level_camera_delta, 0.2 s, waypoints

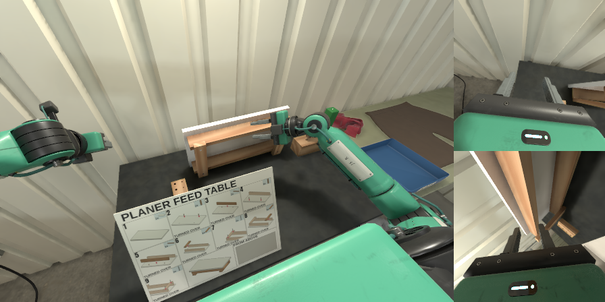R 107 417 532, -82 42 39, 18 84 -52, 40. L -403 379 398, -25 70 67, 94 1 34, 60. Base. Head -20 45. Camera 661, 0 70 71, 100 0 0

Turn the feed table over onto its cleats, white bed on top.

R508482525467498490503 L500500500500500500500 B500500500 E501500
